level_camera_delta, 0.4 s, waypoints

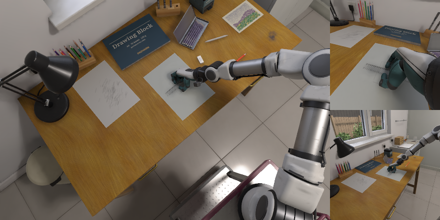R 8 984 428, -36 88 -30, -65 0 76, 11, tips 18 28 106, 17 64 108, 6 44 67, -10 41 59. Camera 981, -5 95 30, 100 5 0

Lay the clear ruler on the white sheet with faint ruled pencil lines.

R500492500500502500510t498491502i499511500m500500505r500499505
